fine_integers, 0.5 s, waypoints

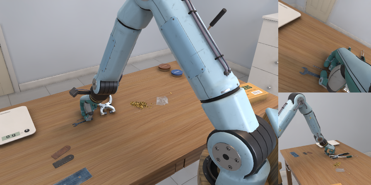R 786 -330 -3, 16 14 -98, 67 -74 0, 4, tips 17 33 106, 18 61 108, 7 44 73, -10 41 63, -22 40 57. Camera 395 399 581, 18 -85 -50, -98 -21 0
78628,-32992,-343,-28433,-11014,-3132,391,1729,3320,10633,1798,6059,10803,656,4363,7317,-1027,4095,6291,-2151,3985,5697

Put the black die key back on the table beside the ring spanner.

78613,-33068,528,-28436,-11014,-3133,435,1735,3273,10644,1793,6045,10792,654,4371,7388,-1025,3991,6554,-2132,3866,5997
